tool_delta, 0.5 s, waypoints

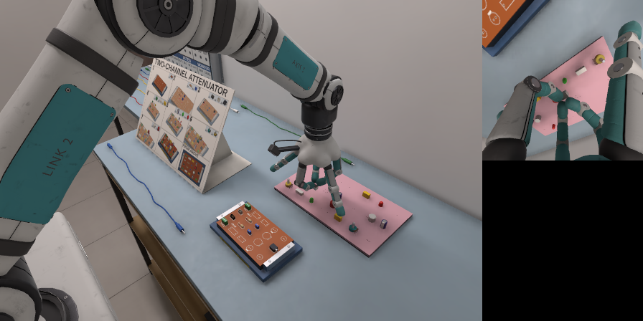R 145 532 573, 2 100 -2, 78 0 62, 8, tips 0 -12 133, 110 -36 132, 7 9 133, -7 9 134, -104 -34 136. Base. Camera 1403, -4 61 79, 100 7 0

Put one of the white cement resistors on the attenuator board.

R538381502500500500496t500501499i500500500m499498499r501498499l496499496 B500500500
